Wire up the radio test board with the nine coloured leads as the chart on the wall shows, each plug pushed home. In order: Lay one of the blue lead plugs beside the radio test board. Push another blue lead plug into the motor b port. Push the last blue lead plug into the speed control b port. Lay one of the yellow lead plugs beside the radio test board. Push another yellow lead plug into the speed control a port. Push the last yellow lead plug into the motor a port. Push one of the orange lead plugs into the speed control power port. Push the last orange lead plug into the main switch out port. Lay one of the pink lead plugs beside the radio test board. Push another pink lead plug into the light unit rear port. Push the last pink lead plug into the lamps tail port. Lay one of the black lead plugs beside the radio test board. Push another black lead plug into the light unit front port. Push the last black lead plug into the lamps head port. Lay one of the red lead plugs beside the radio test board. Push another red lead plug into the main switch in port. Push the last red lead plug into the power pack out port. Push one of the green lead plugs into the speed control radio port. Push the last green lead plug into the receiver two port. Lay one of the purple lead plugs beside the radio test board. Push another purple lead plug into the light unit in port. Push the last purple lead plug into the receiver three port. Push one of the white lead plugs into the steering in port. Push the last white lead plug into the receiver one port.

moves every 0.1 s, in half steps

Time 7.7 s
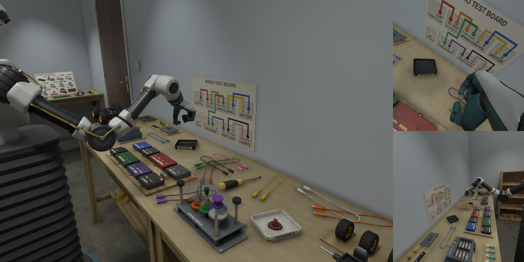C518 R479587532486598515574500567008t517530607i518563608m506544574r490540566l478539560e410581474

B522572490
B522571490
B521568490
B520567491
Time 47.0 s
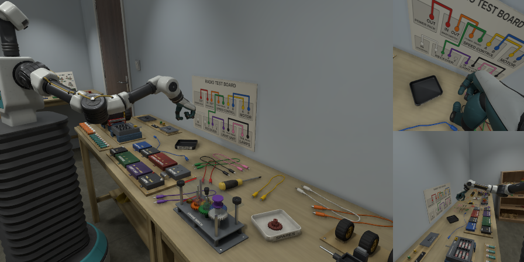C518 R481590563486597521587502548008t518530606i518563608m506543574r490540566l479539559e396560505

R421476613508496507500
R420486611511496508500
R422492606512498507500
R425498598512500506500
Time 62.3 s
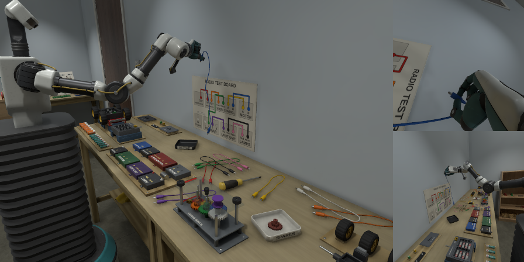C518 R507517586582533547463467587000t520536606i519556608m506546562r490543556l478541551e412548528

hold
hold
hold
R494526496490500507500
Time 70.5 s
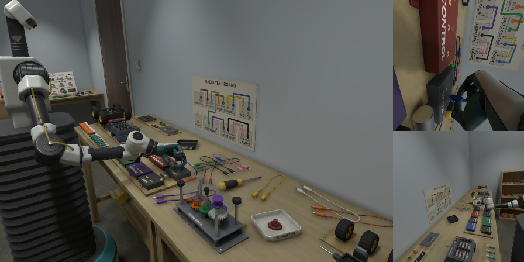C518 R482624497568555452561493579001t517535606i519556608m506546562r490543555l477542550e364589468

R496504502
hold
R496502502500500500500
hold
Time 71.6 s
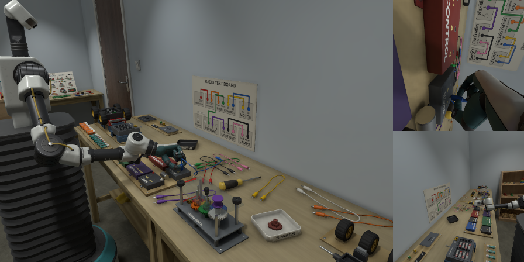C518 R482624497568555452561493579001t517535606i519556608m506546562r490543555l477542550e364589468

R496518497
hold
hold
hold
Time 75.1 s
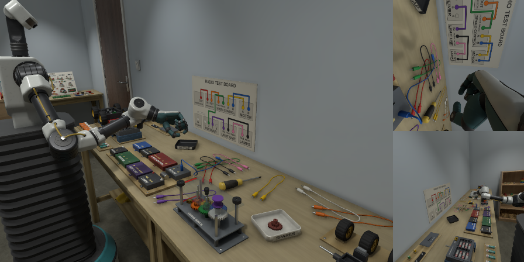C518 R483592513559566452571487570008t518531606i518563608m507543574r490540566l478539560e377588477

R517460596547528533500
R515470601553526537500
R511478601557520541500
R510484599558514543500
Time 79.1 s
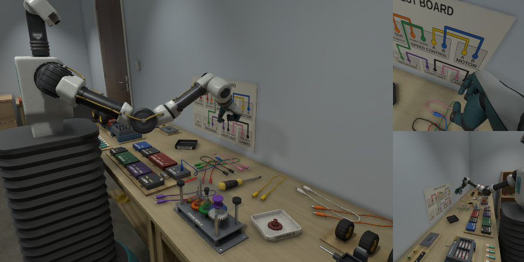C518 R530587534478592533583500555008t518531606i518563608m507543574r490540566l479539560e447569487

hold
R498522501
R496550502502498499500
R495582503503498501500
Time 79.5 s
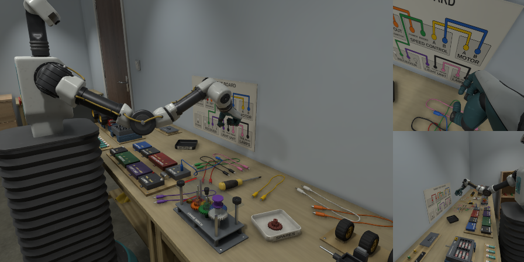C518 R530594534477591534583500556008t518531606i518563608m507543574r490540566l479539560e446571487

R495594503
R495600504
R495598504
R495586504
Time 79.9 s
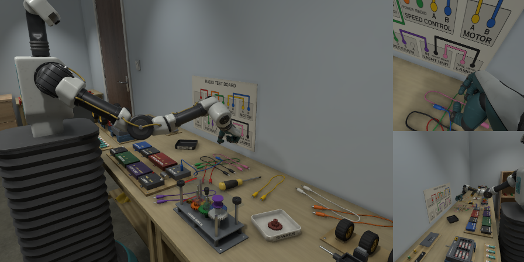C518 R529614534477591534583500556008t518531606i518563608m507543574r490540566l479539560e443576487

R495576503
R495560503
R496544502
R496522502497500499500
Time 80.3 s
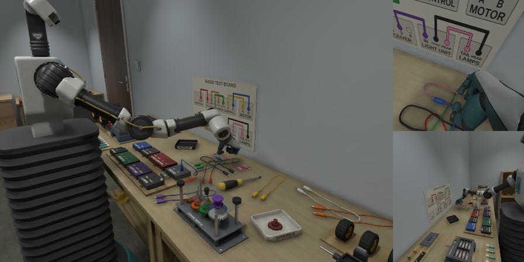C518 R529626535477591534583500556008t518531606i518563608m507543574r490540566l479539560e442576490

hold
R496496500
hold
hold
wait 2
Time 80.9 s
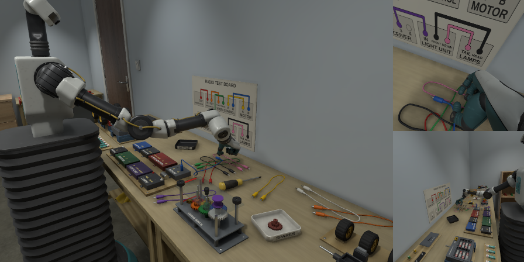C518 R529627535477591533583500556008t518531606i518563608m507543574r490540566l479539560e442576490

R496494500
hold
hold
hold
R485514516502498499500
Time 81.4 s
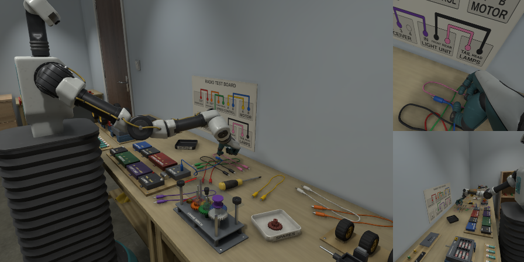C518 R529626535477591533583500556008t518531606i518563608m507543574r490540566l479539560e442577490

R474530534
R467540542500496500500
R472534540500496500500
R480530523
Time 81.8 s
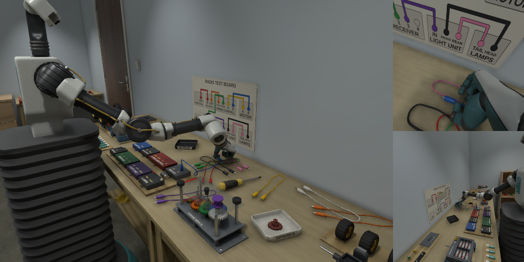C518 R524634542476591533581500558008t518531606i518563608m507543574r490540566l479539560e439580493

R489524510
R495512503
R494502505
R492498506
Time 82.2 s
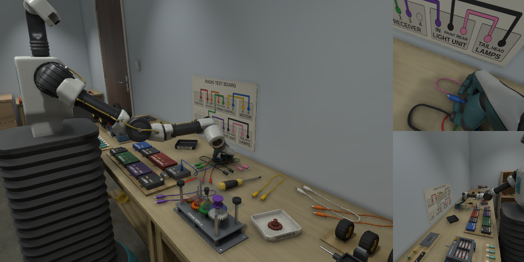C518 R523637543476591533581500558008t518530606i518563608m507543574r490540566l479539560e439580495

hold
hold
hold
hold
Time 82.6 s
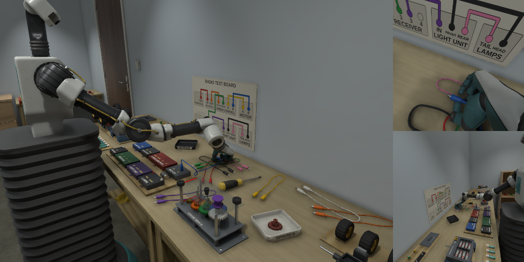C518 R523637544476591533581500558008t518530606i518563608m507543574r490540566l479539560e438580495

hold
R496500502t500505500i501495500
R496504502
Ri501495500
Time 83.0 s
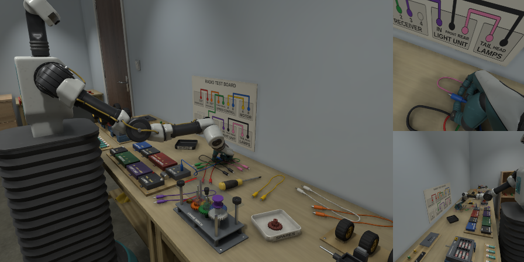C518 R523638544476591533581500558004t518533606i518560608m507543574r490540566l479539560e438580495

Ri500495500
R498502501t500498500i500499500
Rt501509496i502491495m500500498r500500498l500500499
R496502500t502519489i504483488m500500497r500500497l501500497
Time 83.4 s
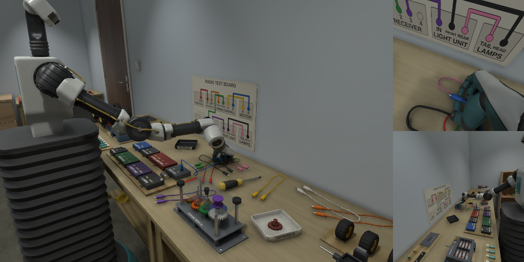C518 R523638544476591533581500558002t518533606i519557607m507543574r490540566l478539560e439579495

Rt503525484i505478483m500500497r500500497
Rm500500497r500500497l501501497
Rt502523486i505479484m500500497r500500497
R496496500t502523486m500500497r500500497l501500498
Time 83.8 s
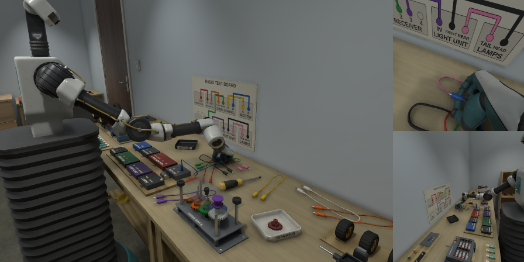C518 R523638544476591533581500558000t519536604i519556607m507543570r490540562l479540556e439580495

R497492499i505478485m500500497r500500497l500500498
R497486499i505477484m500500497l500500498
R497476499t502520488i505480486m500500497r500501497l500500498
R496464500t502516491i504483489m500500497l500501498
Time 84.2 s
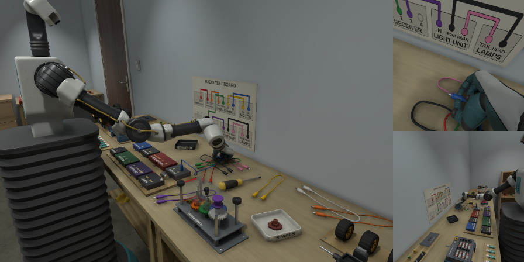C518 R523636544476591533581500558000t518536605i519556608m507544566r490540559l479540553e438581494

R496458502t501512494i503487492m500500497r500501497l500501498
R496470502t501511495i503487493m500501498
R497486499r499501499l500501499
hold
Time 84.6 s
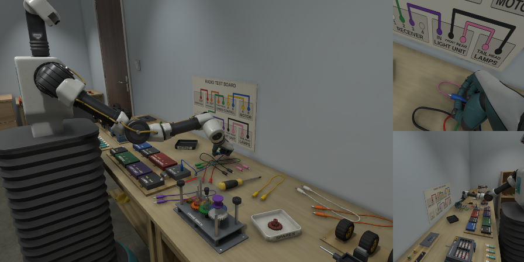C518 R523631544476591533581500558000t518536606i518557609m507544563r490541556l478541551e437582493

hold
Rm500501500r500502500l500501500
hold
hold
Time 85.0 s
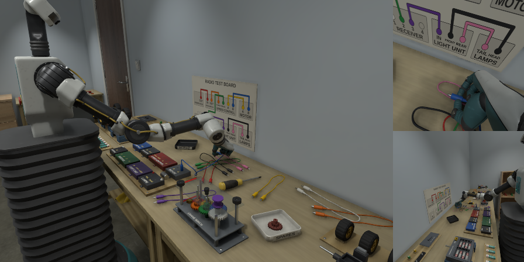C518 R523631543476591533581500558000t518536606i518557609m507545563r490543556l478542551e438582493

R496462502
R496428500501498497500
R492396497497492490500
R482392495493486481500t501514492i503485490
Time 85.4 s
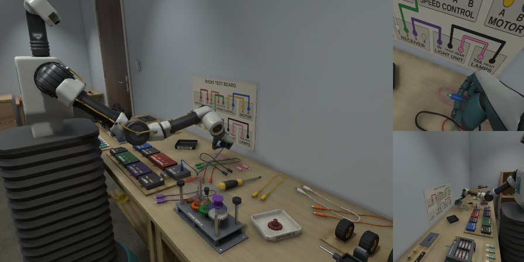C518 R522620543478592533580498560000t518536606i518557609m507545563r490543556l478542551e437583491

R471408494488474466500t502517491i504483489
R461436492481464451500t502519489i504481487
R456462488478458444500t503521487i505479484
R456476488478458444500t503523485i505477482
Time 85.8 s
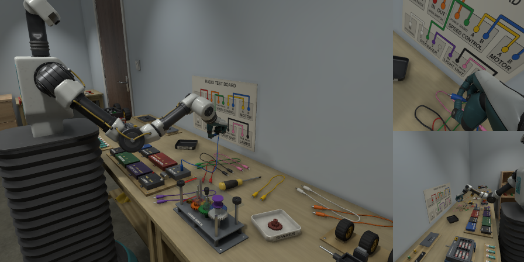C518 R518607541497598521566486574000t518536605i519556608m507545563r490543556l478542551e432589486

R458486487479458446500t504524484i506476482
R458492487479460448500
R456496486477460447500t503521487i505480485m500500499r500500499
R450498484477460447500t502517491i504483489m500500498r500501498l500500499
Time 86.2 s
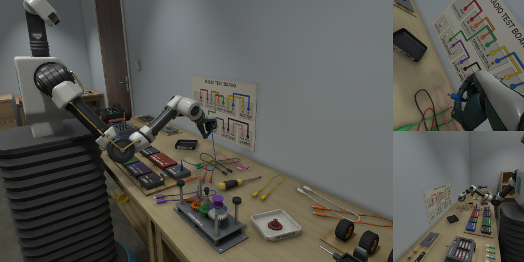C518 R510605537534594509531479593000t518536606i518556608m507545563r490543556l478542551e423596479

R442500481476458445500t501512494i503487492
R434506474476460445500i503488492
R417514465478464450500t501513493i503486491m500500501r500500501
R400520457483470459500t502516491i504484489l501500501
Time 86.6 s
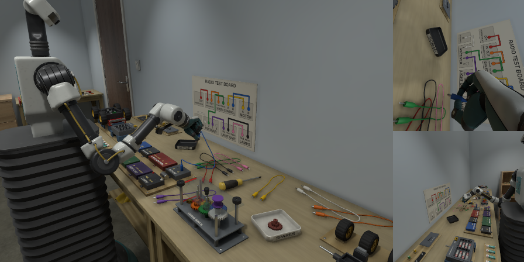C518 R501605533561579508502488599000t518536606i518556609m507545561r490544554l478542550e409603466

R395526457491482476500t502518490i504482488r500499501
R404530462497492493500t503520488i505480486m500500501
R418538468t503522486i505478484
R432542475t503520488i505480486
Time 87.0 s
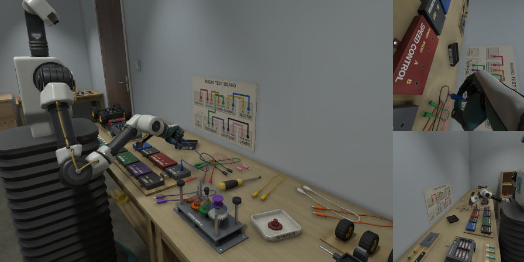C518 R479612524571570512489494599000t518536606i518556608m507545562r490543556l478542551e392603447

R446542479501500502500t502516491i504483489m500500499r499501499l500500499
R457538485t502512494i503487492
R476524492i503488492
hold
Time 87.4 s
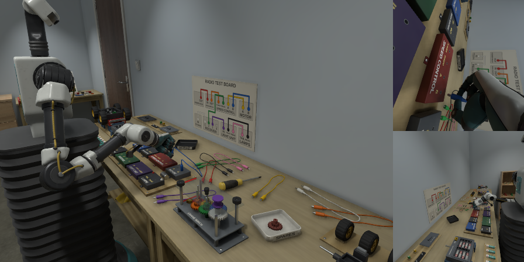C518 R471619520570570512489494599000t518535606i518556609m507545562r489544555l478542550e382602442

Rt501512494m500500501r500499500l500500501
hold
R499498503
hold
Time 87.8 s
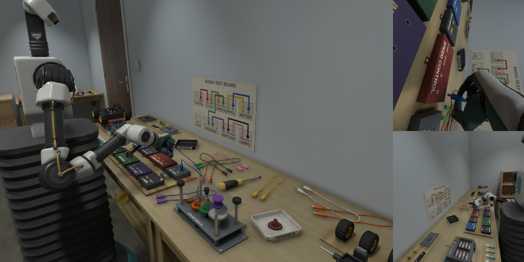C518 R471620520570570512489494599000t518536606i518556609m507545562r490543555l477542551e382602442

hold
R500500504
hold
R500500504
hold
